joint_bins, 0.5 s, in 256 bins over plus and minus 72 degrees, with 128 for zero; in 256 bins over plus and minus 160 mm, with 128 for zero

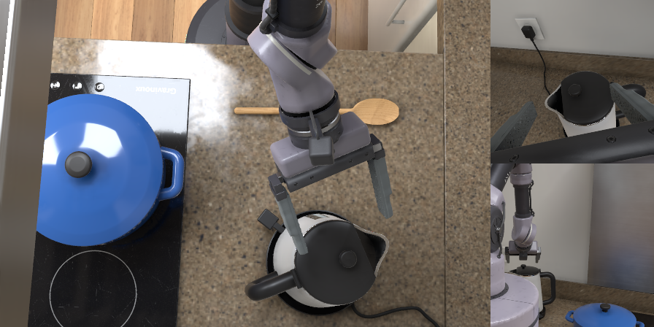R joints -4 44 126 143 48 -7, 566 113 282, 69 33 -64, 43 -90 0, 110. Torso joints 443. Camera 606 -21 1063, -15 1 -99, -4 100 1

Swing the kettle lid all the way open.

128 131 123 128 127 129 162 128
